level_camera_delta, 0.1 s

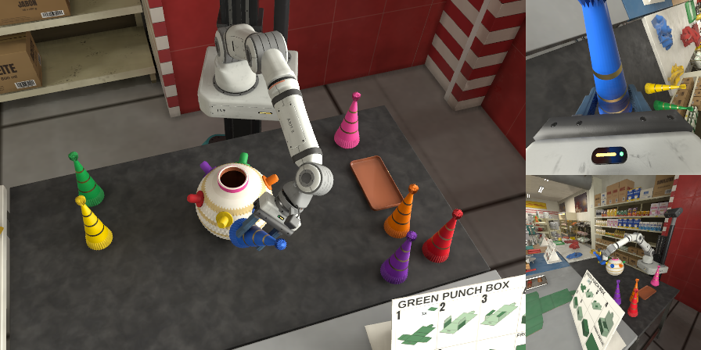R -16 1062 615, -65 70 -30, -76 -62 20, 55. Base. Camera 1290, 1 79 61, 100 -1 0

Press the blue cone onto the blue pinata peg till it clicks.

R552505519512489503490 B500500500
